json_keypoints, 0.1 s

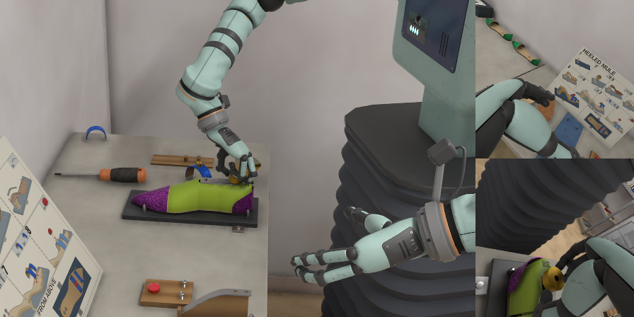R 330 -197 78, 1 0 -100, -57 82 0, 19, tips 14 17 91, 14 62 92, 5 36 62. L 352 342 313, 40 -84 -37, -80 -51 30, 81, tips 13 10 103, 18 -89 104, 3 -89 105. Base. Camera 624 959 769, -22 -85 -47, -97 23 5
{"right": {"points": [329.3, -197.5, 198.2, 341.3, -213.1, 78.2, 318.7, -180.7, 78.2], "thumb": [13.9, 17.0, 90.9], "index": [13.8, 61.8, 91.8], "middle": [5.3, 36.2, 62.0]}, "left": {"points": [304.1, 443.1, 356.9, 311.8, 316.4, 328.4, 392.5, 368.1, 297.7], "thumb": [12.7, 10.3, 103.3], "index": [17.8, -89.0, 104.3], "middle": [3.4, -89.5, 105.3]}, "base": [0.0, 0.0, 0.000]}

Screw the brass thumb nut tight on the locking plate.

{"right": {"points": [329.7, -195.2, 197.7, 346.7, -204.6, 77.7, 312.4, -185.1, 77.8], "middle": [5.4, 36.2, 62.1]}, "left": {"points": [304.8, 443.7, 356.3, 312.4, 316.9, 327.9, 393.1, 368.6, 297.3]}, "base": [0.1, 0.1, 0.000]}
